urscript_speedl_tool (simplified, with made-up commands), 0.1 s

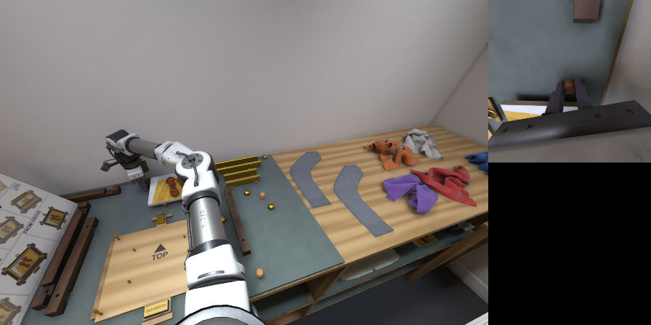R -417 562 522, 1 100 0, -53 1 85, 21. Base. Camera 1431, 0 64 77, 100 0 0

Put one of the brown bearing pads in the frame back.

speedl(in_tool([0.002, -0.004, -0.036, 0.00, 0.00, 0.00]), a=5)
rq_move(255)
set_base([0.000, 0.000, 0.00])
